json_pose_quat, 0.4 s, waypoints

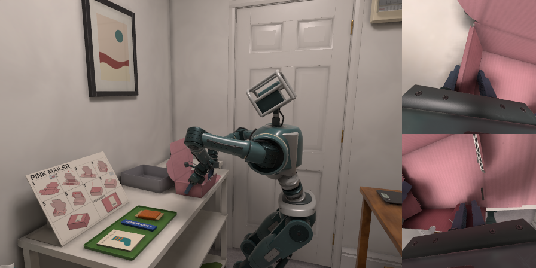R 409 -112 35, 0 25 -97, 0 -97 -25, 14. L 478 70 28, 52 -1 -86, -1 -100 1, 41. Base. Camera -57 1318 574, 34 -93 -17, -94 -34 -1
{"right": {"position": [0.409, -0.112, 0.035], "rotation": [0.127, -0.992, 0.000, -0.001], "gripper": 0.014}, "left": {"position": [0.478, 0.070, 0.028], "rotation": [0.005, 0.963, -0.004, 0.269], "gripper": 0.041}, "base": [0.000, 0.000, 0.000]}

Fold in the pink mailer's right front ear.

{"right": {"position": [0.410, -0.111, 0.034], "rotation": [0.127, -0.992, -0.001, 0.001]}, "left": {"position": [0.478, 0.072, 0.008], "rotation": [-0.005, 0.960, 0.005, 0.279], "gripper": 0.030}}
